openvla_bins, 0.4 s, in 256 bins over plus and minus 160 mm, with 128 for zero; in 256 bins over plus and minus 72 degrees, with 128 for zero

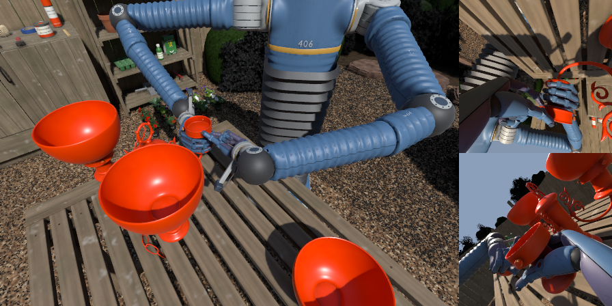R -63 -43 750, 83 38 -42, -56 58 -58, 27, tips 15 4 145, 22 51 142, 6 43 138, -11 56 139. L -56 -59 700, -73 -52 44, -46 -9 -88, 12, tips 22 -19 145, 24 -63 143, 5 -31 67, -8 -29 61. Camera 651, -3 -71 -70

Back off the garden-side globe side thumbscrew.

128 128 128 128 128 128 27 128 128 128 128 128 128 128 128 128 128 128 128 134 131 124 124 125 132 20 128 128 128 128 128 128 128 128 128 128 128 128
